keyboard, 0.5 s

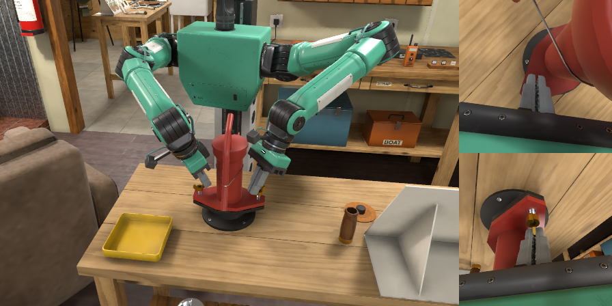R -56 582 833, 36 91 21, -47 -2 88, 3. L 72 580 800, -37 91 -21, -47 1 88, 3. Base. Camera 677, 1 51 86, 100 -1 0

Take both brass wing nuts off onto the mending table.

R> d1 r12 s1 e9 x3 L> a1 r13 w3 e9 x3
